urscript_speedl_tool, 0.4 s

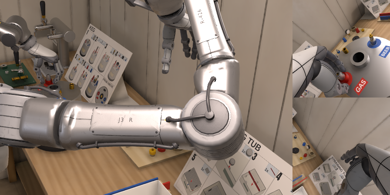R 91 442 1016, 0 100 0, 62 0 79, 104, tips 9 -10 133, 25 112 135, 7 113 135, -11 113 131. L -354 756 1517, -2 100 0, -99 -2 -14, 30, tips 15 -27 134, 25 -74 135, 7 -74 135, -11 -44 71. Base. Camera 980, 1 48 88, 100 -3 0

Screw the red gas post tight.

speedl(in_tool([0.002, -0.001, -0.001, 0.00, 0.00, 0.00]), a=5) # right
rq_move(0) # right
set_thumb([0.000, 0.000, 0.000]) # right
set_index([0.000, 0.000, 0.000]) # right
set_middle([0.000, 0.000, 0.000]) # right
set_ring([0.000, 0.000, 0.000]) # right
speedl(in_tool([0.004, 0.001, 0.002, -0.01, 0.01, -1.42]), a=5) # left
rq_move(181) # left
set_thumb([0.000, 0.000, 0.000]) # left
set_index([0.000, 0.000, 0.000]) # left
set_middle([0.000, 0.000, 0.000]) # left
set_ring([0.000, 0.000, 0.000]) # left
set_base([0.000, 0.000, 0.000])
